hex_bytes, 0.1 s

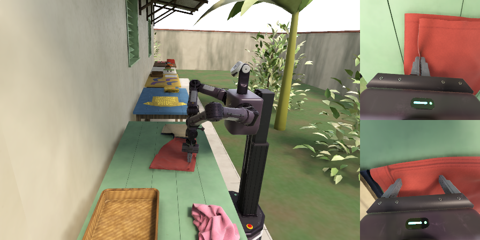R 110 807 1615, -1 100 0, -7 0 -100, 100. L 89 800 1355, -3 100 0, -99 -3 12, 2. Base. Camera 1625, 1 35 94, 100 -3 0

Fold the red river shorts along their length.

8147FF8058008008001787FD7E4801800800800FF3800800800
